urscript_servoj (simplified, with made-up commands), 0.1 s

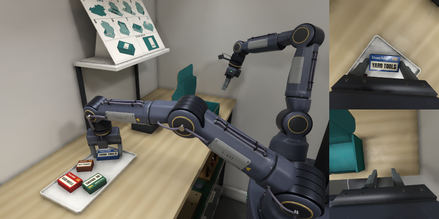R joints -10 2 -44 92 -3 63 -36, 396 -463 129, 28 5 -96, 0 -100 -5, 41. L joints -4 60 -13 36 4 77 -61, 693 206 20, 13 -21 -97, -84 -54 0, 87. Torso joints 372. Base. Camera 178 729 528, 41 -81 -42, -90 -45 -1
right: servoj([-0.1756, 0.0424, -0.7750, 1.6000, -0.0523, 1.1078, -0.6216])
right: rq_move(161)
left: servoj([-0.0658, 1.0395, -0.2271, 0.6318, 0.0662, 1.3407, -1.0720])
left: rq_move(52)
set_torso([0.372])
set_base([0.000, 0.000, 0.0000])

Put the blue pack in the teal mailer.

left: servoj([-0.0659, 1.0397, -0.2274, 0.6307, 0.0659, 1.3427, -1.0717])
left: rq_move(59)
set_base([0.000, 0.000, 0.0001])
